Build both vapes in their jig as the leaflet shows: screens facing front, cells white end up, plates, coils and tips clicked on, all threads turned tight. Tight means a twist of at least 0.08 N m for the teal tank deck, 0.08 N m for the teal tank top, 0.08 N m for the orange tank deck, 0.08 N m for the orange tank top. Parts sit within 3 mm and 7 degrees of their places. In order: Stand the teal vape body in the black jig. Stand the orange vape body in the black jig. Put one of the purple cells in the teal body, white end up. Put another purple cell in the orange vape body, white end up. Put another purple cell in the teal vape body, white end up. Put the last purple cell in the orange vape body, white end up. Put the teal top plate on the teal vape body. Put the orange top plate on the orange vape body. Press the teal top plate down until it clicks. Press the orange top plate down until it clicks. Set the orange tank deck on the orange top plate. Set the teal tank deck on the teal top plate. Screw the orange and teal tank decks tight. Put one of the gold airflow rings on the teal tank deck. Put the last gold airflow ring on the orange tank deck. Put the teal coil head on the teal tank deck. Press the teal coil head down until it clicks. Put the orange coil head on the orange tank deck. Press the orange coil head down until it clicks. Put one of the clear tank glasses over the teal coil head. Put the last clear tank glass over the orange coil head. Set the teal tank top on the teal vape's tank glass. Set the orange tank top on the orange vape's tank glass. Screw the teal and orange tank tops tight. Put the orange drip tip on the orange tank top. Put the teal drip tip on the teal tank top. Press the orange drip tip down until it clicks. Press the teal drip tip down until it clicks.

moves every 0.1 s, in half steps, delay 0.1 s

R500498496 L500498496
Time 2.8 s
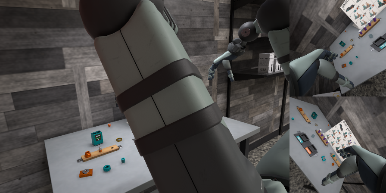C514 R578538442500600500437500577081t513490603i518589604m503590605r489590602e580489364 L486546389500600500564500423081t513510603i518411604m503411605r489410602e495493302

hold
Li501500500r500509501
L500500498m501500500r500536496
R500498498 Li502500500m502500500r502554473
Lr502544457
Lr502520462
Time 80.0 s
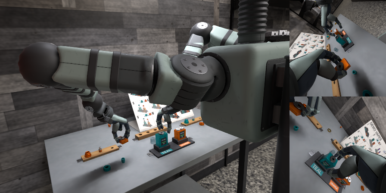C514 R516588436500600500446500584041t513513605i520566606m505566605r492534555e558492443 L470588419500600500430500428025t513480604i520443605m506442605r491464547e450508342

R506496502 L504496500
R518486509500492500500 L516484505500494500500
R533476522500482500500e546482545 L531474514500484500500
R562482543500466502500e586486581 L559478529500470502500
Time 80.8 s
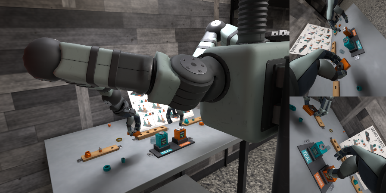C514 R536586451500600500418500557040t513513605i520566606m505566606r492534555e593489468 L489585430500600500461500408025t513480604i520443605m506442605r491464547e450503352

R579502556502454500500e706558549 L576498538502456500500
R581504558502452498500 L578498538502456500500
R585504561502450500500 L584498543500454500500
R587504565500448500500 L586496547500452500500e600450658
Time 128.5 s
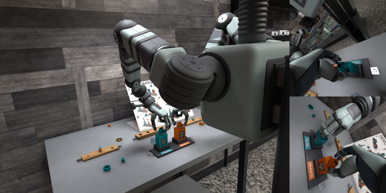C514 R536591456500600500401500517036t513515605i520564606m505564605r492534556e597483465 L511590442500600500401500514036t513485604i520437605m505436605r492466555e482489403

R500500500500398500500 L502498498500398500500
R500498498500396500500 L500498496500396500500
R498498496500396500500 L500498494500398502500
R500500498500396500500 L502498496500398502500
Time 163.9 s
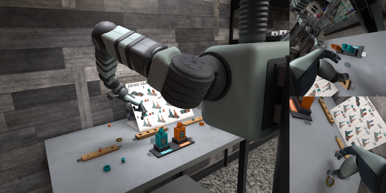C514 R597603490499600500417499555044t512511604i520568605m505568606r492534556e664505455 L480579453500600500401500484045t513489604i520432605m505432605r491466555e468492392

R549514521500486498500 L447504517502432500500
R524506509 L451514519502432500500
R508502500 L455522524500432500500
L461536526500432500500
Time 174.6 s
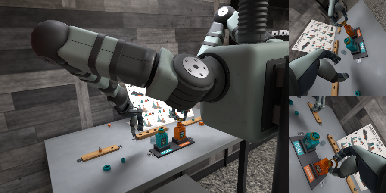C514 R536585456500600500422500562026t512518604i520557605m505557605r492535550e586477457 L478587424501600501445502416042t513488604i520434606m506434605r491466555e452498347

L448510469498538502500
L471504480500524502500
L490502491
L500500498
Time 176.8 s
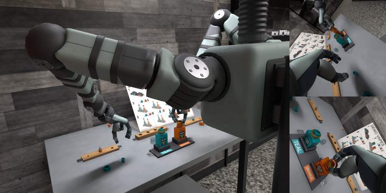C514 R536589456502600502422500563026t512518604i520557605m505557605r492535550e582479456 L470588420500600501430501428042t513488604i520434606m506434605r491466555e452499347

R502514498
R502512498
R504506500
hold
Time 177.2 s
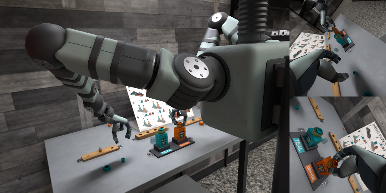C514 R536591456502600502422500562026t512518604i520557605m505557605r492535550e581481457 L470589419500600501430501428042t513488604i520434606m506434605r491466555e452499347

hold
R502500498
Rt501504500i499498500 L500500502t500498500i500502500m500502500
Rt500501500i500499500m500499500 L487506509500490500500t500495500i500505500m500505500
Rt500499500i500501500m500501500 L473512521500478500500t500495500i500505500
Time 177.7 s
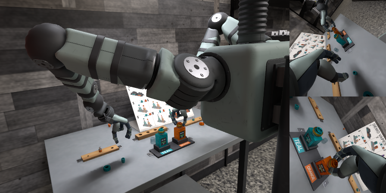C514 R536591456502600502422500563027t512518604i520557605m505557605r492535550e581481457 L470589420500600501431501428040t513487604i520435606m506435605r491466555e452499347

L454520534500462500500t500498500i500501500m500501500
Rt500499500i500501500m500501500 L437528547500450500500t500495499i500503499m500502499
R502498500t500499500i500501500m500501500 L427534554500442500500t500499500i500501500m500501500e490534532
R502494500t500497500i500503500m500503500 L425534556500440502500
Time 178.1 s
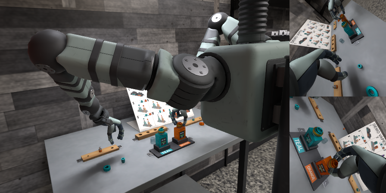C514 R536591456502600502422500563029t512516604i520558605m505558605r492535550e581481457 L459594428501600500455501411031t513482604i520439605m506439605r491466555e450504352

R504478500t500495500i500507500m500508500r500500502 L427534552500442502500t500496500i500503500m499502500r500500499
R508460504r500499504 L435530549500448502500t500499500i500501500m499500500r500500501
R518450529500498500500t501498500i500505500r500499504 L450522537500460502500
R533460556500496500500r500499503 L469512524502472502500i500499500r500500501
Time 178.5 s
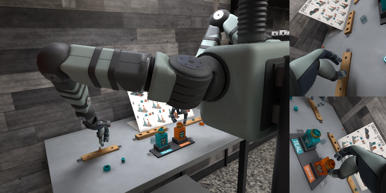C514 R536586457502600502422500562040t512512604i520565605m505565605r492534552e587476456 L443601438500600500493500400028t513481604i520441605m505440605r491466555e450509361

R548490583500494500500m500501500r500500502 L485504513502484500500i500499500
R555520597500492500500
R557538603498492500500e603560556 Lm501500500
R557540603500492502500
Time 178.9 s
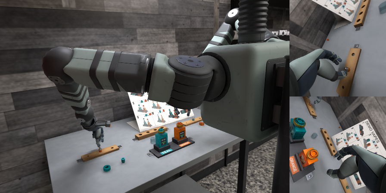C514 R546585475502600501419501559042t513512604i520566605m505566605r492534555e610482467 L440602441501600500502500400029t513481604i520440605m505439605r491466556e450510362

R557538601500492502500
R557536599500492500500
R557538599500492500500
R555538599500492500500
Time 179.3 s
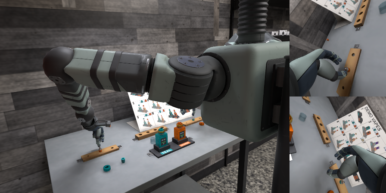C514 R557594496501600500416501554042t513512604i520566605m505567605r492534555e623493472 L440602441500600500502500400029t513481604i520440605m506439605r491466556e450510362

R553536595500492502500
R548532585500492502500
R539524564
R526516543502496500500
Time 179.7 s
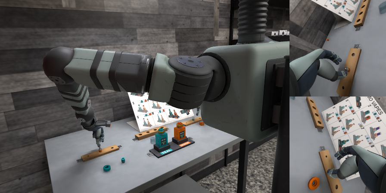C514 R568602517500600499413500549042t513512604i520566605m505567605r492534555e626501474 L440602441500600500502500400029t513481604i520440605m506439605r491466556e450510362

R513508521
hold
hold
hold
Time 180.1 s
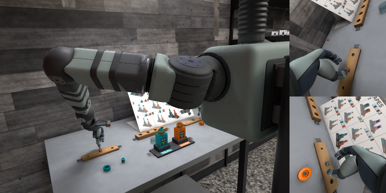C514 R569603520500600500412500548042t513512604i520566605m505567605r492534555e626503475 L440602441500600500502500400029t513481604i520440605m506439605r491466556e450510362

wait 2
R500498498
L500498498
hold
R500498498
hold
R500502498t500502500i500499500m500499500 L500502498
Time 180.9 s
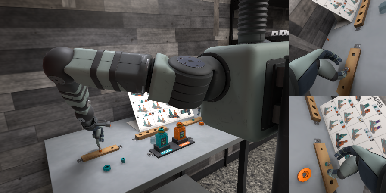C514 R569603520500600500412500548042t513512604i520566605m505567605r492534555e625503475 L440602441500600500502500400029t513481604i520440605m506439605r491466556e450510362

R498516498t500505500i500495500m500495500 L498520498
R496534498t500505500 L496536498
R496540498t500504500m500496500 L496542498
R498534498t500504500m500499500 L498538498
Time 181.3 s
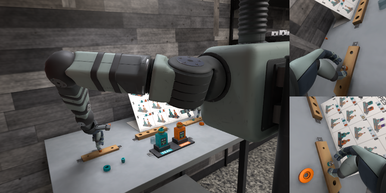C514 R568610520500600500412500548032t513517604i520561605m505562605r492534555e623507476 L439610441501600500502500400029t513481604i520440605m506439605r491466556e449513364

R502518496t499500500m500499500 L500522498
R502506496t500501500
Rt500504499i499498500m500497499r500500499
R502498498t500501500i500501500m500500501r500500501
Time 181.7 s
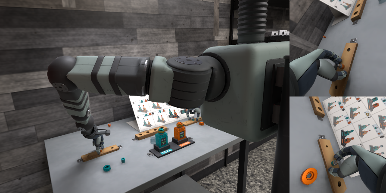C514 R568611519500600500412500548030t513519604i520561605m505561605r492534555e623509477 L439611441500600500502500400029t513481604i520440605m506439605r491466556e449515365

Rt500504500i500499500m500498500r499500500 Lt500499500i500502500m500501500
Rt500499501m500500501r500500501 Lt500496500i500505500m500505500
Rt500503500i500496500m500496500 Lt500492500i500509500m500508500
Rt500505500i500493500m500493500 Lt500490500i500505500m500510500
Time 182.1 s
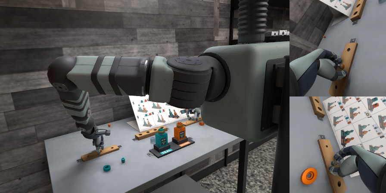C514 R568611520500600500412500548026t513520604i520559605m505559605r492534555e623509477 L439612441500600500502500400021t513478604i520444606m506444605r491466556e449515365

Ri500490501m500495500 Lt500497500i500506500m500505500
Rt500504500i500496500m500495500 Lt500497500i500504500m500504500
Rt500503500i500496500m500495500 Lt500501500i500501500m500501500
Rt500504500i500497500 Lt500495499i499502499m499503499r500500499
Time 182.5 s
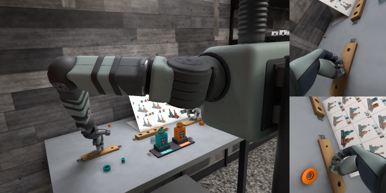C514 R568611519500600500412500548014t513526604i520552605m505552606r492534556e623509477 L439611441500600500502500400011t513473604i520449606m506450605r491466556e449515365

Rt500502500i500499500m500499500 Lt501490497i499504498m499505498r500500497
Rt500504499i499497499m500497499r500500499 Lt501489497i499506498m499505498
Rt500508497i499495498m500495498r500500498
Rt501511496i499494498m500494497r500500497 Lr500500498
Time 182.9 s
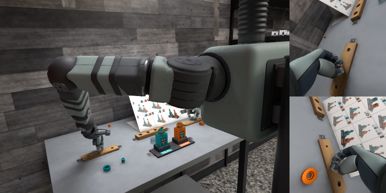C514 R568611519500600500412500548009t513528604i520550605m505549605r492534555e623509477 L439612441500600500502500400007t513471604i520450605m505451605r491466553e449515365

R500496498t501510497m500495498 L502494498m500504498r500500498
R500480498r500500498 L502476498i499506498r500500498
R498458496r500500498 L506456494500504502500
R487438479r500500498e513458489 L531444476500522502500r500500498
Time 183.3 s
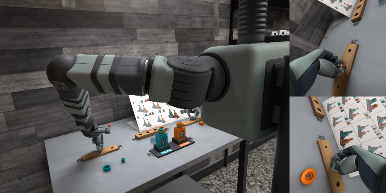C514 R568607519500600500412500548007t513529604i520549605m506549605r492534552e624506476 L439607441500600500501500400007t513471604i520450605m505452604r491466551e449512363

R472432456r500500498 L560440455500544500500e499468452
R452442427500498500500 L581444440500560498500
R437456408500496500500r500500498 L590448435500568498500r500499498
R429466400 L590454435500568500500
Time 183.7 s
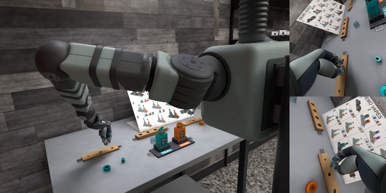C514 R557595503500600501411500546007t513529604i520549605m506548605r492534549e623496473 L457594428500600501458501409007t513471604i520451605m505452604r491465548e450505352

R429470400498496500500 L585458439500564500500
R431470400r499501499 L569468452498550500500
R431468400500496500500 L548476467498536500500t500491497r500499499
R431468398 L525486481
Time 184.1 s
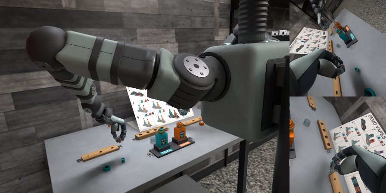C514 R544589485500600500410500545007t513529604i520549605m506548605r491535548e612488470 L469589420500600500432500427007t513471604i520451605m505452604r491465548e452499347

R431468400500496502500r500501499 L508494492500506498500
R431468398498496502500e424472470
R429468398498496500500e418472462 L502500498
R431468398e412470451
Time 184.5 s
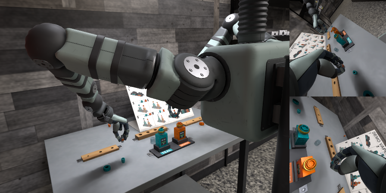C514 R529583464500600500409500542007t513529604i520549605m506548605r491536547e596480463 L470588419501600500430501428007t512471604i520451605m505452604r491464547e452499346

R433470400500496500500e415474443
R437478402
R445494413
R463514442498498502500
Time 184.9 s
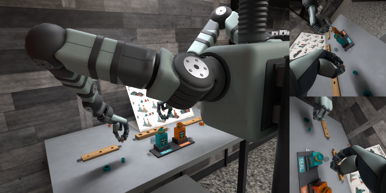C514 R515579445500600501409500541007t513529604i520549605m506548605r491536547e578476451 L470588419501600500430501428007t512471604i520451605m505452604r491464547e452499347

R483530473
R498524494
R504508500500500500500
hold
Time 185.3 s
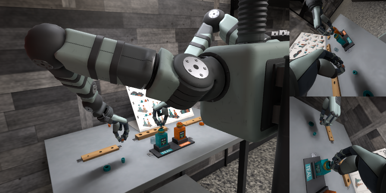C514 R513583442500600500408500540007t513529604i520549605m506548605r491536547e573479450 L470588420501600500430501428007t512471604i520451605m505452604r491464547e452499347

hold
hold
hold
hold
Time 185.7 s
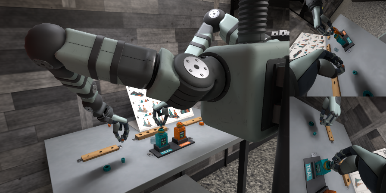C514 R513583441500600500408500540007t513529604i520549605m506548605r491536547e573479450 L470588419501600500430501428007t512471604i520451605m505452604r491464547e452499347

R504500502
hold
hold
hold
R502502500506500502500
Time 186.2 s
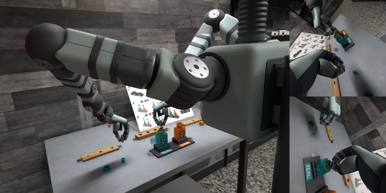C514 R513583442500600500408500540007t513529604i520549605m506548605r491536547e574479450 L470588419501600500430501428007t512471604i520451605m505452604r491464547e452499347

R502506500510500505500
R504506500
R504506498
R504506498
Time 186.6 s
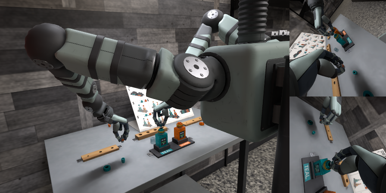C514 R513585442498600504408497540007t513529604i520549605m506548605r491536547e571480449 L470588419501600500430501428007t512471604i520451605m505452604r491464547e452499347

R504508498
R502504500
hold
hold
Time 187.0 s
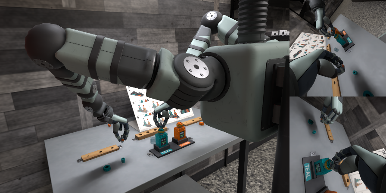C514 R513586442498600504408497540007t513529604i520549605m506548605r491536547e571481449 L470588419501600500430501428007t512471604i520451605m505452604r491464547e452499347

Rt500507498i499497499m499496498
Rt500502500i500499500m500499500
Rt500499500i500501500m500501500
hold
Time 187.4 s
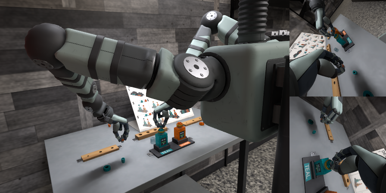C514 R513586442498600504408497540009t513528604i520550605m505549605r491536547e571481449 L470588419501600500430501428007t512471604i520451605m505452604r491464547e452499347

Rt500499500i500501500m500501500
Ri500501500m500501500
Rt500497500i500503500m500504500 Lm501503499
Rt500493500i500507500m500508500r500499502
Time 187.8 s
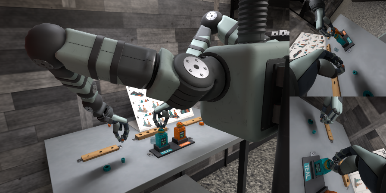C514 R513586442498600504408497540012t513526604i520552605m505551605r491536547e571481449 L470588419501600500430501428007t512471604i520451605m505451604r491464547e452499347

Rt500490500i500510500m500511500r500499504
Rt500488500i500511500m500512500r500499504
Rt500488500i500512500m500512500r500499505
Rt500488500i500512500m500512500r500499504
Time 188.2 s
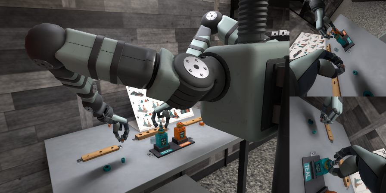C514 R513586442498600504408497540038t513514604i520565605m505565605r491534552e571481449 L470588419501600500430501428007t512471604i520451605m506451605r491464547e452499347

Rt500488500i500512500m500511500
Rt500488500i500511500m500511500r500500502
Rt500488500i500511500m500511500
Rt500491500i500509500m500509500
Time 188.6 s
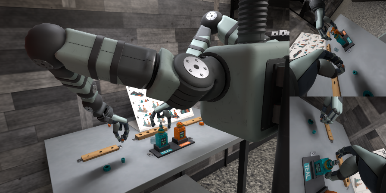C514 R513586442498600504408497540071t513497605i520581605m506581605r491534555e571481449 L470588419501600500430501428007t512471604i520451605m506451605r491464547e452499347

hold
hold
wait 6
Lt502491497m499504499
R504502500
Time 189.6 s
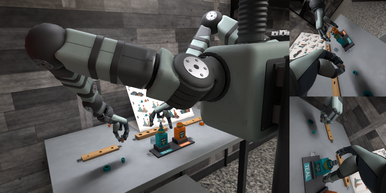C514 R513586442498600504408497540078t513494604i520585605m506584605r491534555e571481449 L470588419501600500430501428007t512471604i520451605m506451605r491464547e452499347

R504506500
R504508498500500502500
R504510498500500504500
R506510500500500506500
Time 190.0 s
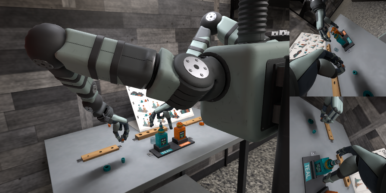C514 R513587442497600504408496540078t513494604i520585605m506584605r491534555e570482450 L470588419501600500430501428007t513471604i520451605m505451605r491464547e452499347

R506510500502500506500
R504512500503500510500
R502514500503500512500
R502514500505500514500
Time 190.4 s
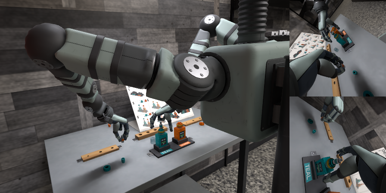C514 R513590442491599505409490540078t513494604i520585605m506584605r491534555e569486452 L470588419501600500430501428007t513471604i520451605m505451605r491464547e452499347

R500510500505500514500
R500510500505500516500
R500510502505500516500
R500508502505500516500
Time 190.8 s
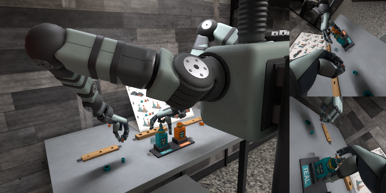C514 R512593443479597509411477539078t513494604i520585605m506584605r491534555e568490454 L470588419501600500430501428007t513471604i520451605m505451605r491464547e452499347

R500506502505500514500
R500504500505500510500
R502502500504500506500
hold
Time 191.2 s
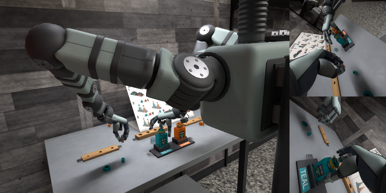C514 R511594443472595512413470538078t513494604i520585605m506584605r491534555e567494455 L470588419501600500430501428007t513471604i520451605m505451605r491464547e452499347

R502500498
hold
hold
R502512500
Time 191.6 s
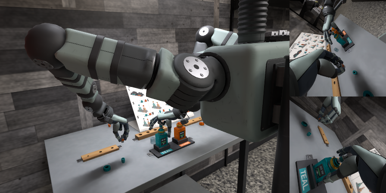C514 R511594443472595512413469538078t513494604i520585605m506584605r491534555e567494455 L470588419501600500430501428007t513471604i520451605m505451605r491464547e452499347

R502524502
R502524500 Lt500491497m500504498
R502516498
R504512496
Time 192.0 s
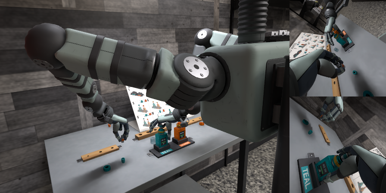C514 R511598444472595513413469538078t513494604i520585605m506584605r491534555e565497455 L470588419501600500430501428007t512471604i520451605m505452605r491464547e452499347

R504514496
R502516498
R504520498
R504518500
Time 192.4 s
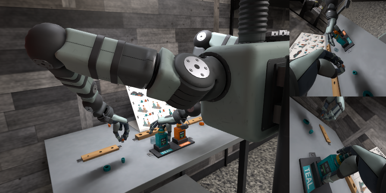C514 R511599443471595513413468538078t513494604i520585605m506584605r491534555e564499455 L470588419501600500430501428007t512471604i520451605m505451605r491464547e452499347

hold
hold
hold
R504498500
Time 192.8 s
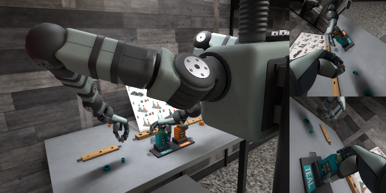C514 R511600443471595513413468538078t513494604i520585605m506584605r491534555e564499455 L470588419501600500430501428007t512471604i520451605m505451605r491464547e452499347

R504488500
R502488500
hold
hold
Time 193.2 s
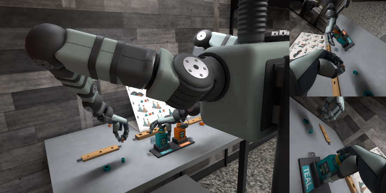C514 R511599444472595512413469538078t513494604i520585605m506584605r491534555e565498455 L470588420501600500430501428007t512471604i520451605m505451605r491464547e452499347

hold
hold
hold
R502478500 L515494517500496502500
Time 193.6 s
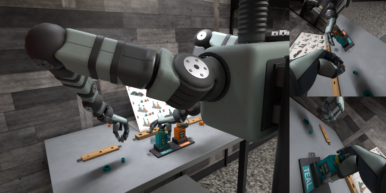C514 R511598443472595512413469538078t513494604i520585605m506584605r491534555e565498455 L470588419501600500430501428007t512471604i520451605m505451605r491464547e452499347

R504452498 L530488536500490502500
R508422502 L549480559500482500500
R516404507500498498500e558422497 L560476577500476500500
R543412526502490494500 L569474586500472500500
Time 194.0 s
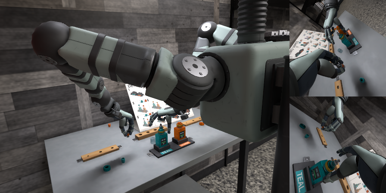C514 R513582444473595512412470537078t513494604i520585605m506584605r491534555e573485455 L479584433500600500441500419007t512471604i520451605m505451605r491464547e453496356

R570434544503480488500 L577474588500470500500e521484585
R593468557501474486500 L588476583500468502500e529482588
R601496560501472486500 L596480571500468502500
R605512562501470486500e654530544 L607484554502468500500
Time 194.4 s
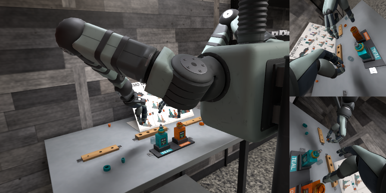C514 R532577456480598509404479519078t513494604i520585605m506584605r491534555e603480464 L498580450500600500461499408007t512471604i520451605m505451605r491464547e459491375

R603514560501468484500e641528522 L614490536502468500500
R603514560499468484500e624520501 L615494520502468500500
R603514560499470484500e601514489 L616496510500470500500
R603514560499470484500 L612500506500472500500
